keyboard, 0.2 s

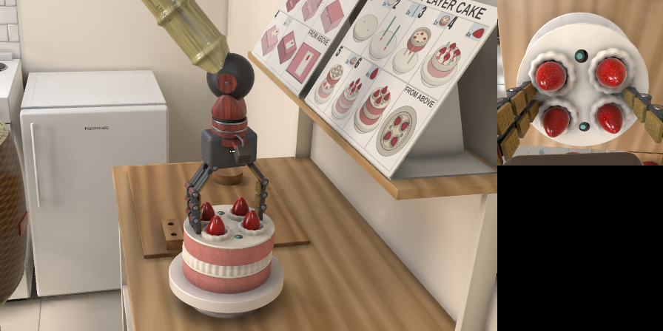R -16 563 1086, 1 100 0, 93 -1 36, 112. Base. Camera 1611, 2 38 92, 100 -4 0

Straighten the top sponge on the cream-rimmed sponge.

> r5 s1 x4
